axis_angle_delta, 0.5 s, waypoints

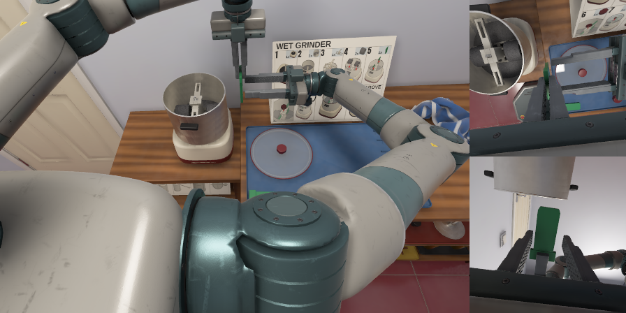R 615 -213 259, 0 100 0, -100 0 1, 56. L 620 -190 306, 0 0 -100, 0 -100 0, 7. Base. Camera 26 -210 767, 55 6 -83, 1 -100 -6

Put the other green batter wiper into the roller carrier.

right position: -6.1 -4.3 -5.2; rotation: -1.00 0.00 0.01 21.9
left position: 6.3 8.3 0.0; rotation: -0.09 0.17 0.98 0.5; gripper: 0.0
base: 0.0 0.0 0.0
